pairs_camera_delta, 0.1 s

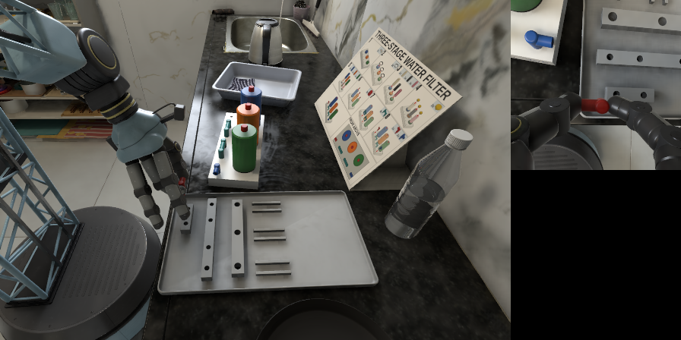R -166 23 607, 40 70 58, 5 62 -78, 24, tips 0 -26 175, 30 107 170, 0 21 177, -30 105 172. Base. Camera 516, 3 -72 -69

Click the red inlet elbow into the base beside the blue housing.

position x=-18 y=-37 z=+35 rotation rx=-0.2 ry=+1.7 rz=-0.3 grip=-15 thumb thumb_x=+0 thumb_y=+10 thumb_z=-3 index index_x=+0 index_y=-8 index_z=+5 middle middle_x=+0 middle_y=-16 middle_z=-6 ring ring_x=+0 ring_y=-5 ring_z=+2 | base forward=+0 left=+0 turn_left=+0.0
